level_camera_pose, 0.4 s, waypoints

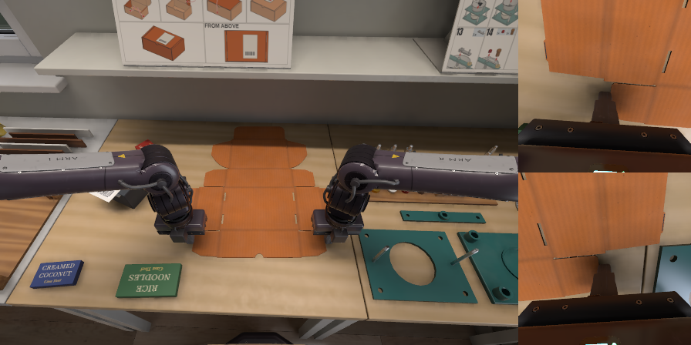R 188 635 281, 3 100 0, 100 -3 0, 0. L -188 635 282, -2 100 0, 100 2 0, 0. Base. Head 0 51. Camera 647, 0 78 63, 100 0 0
R547659320503600500600497500000 L453659320498600500600502500000 B500500500 E500500

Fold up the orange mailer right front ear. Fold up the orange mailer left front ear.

R545657320496600500600504500000 L454657321504600500600496500000 E501501
